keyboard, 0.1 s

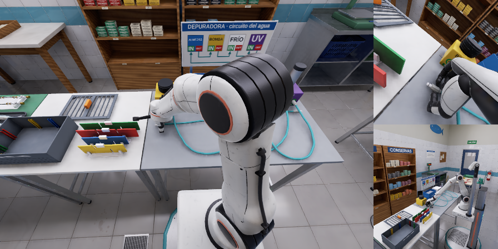R -146 683 529, -4 100 -1, -14 1 99, 16, tips 25 40 154, 24 93 156, 9 62 105, -14 57 94, -30 56 84. Base. Head -2 52. Camera 688, 0 79 62, 100 0 0

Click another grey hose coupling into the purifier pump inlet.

> f2
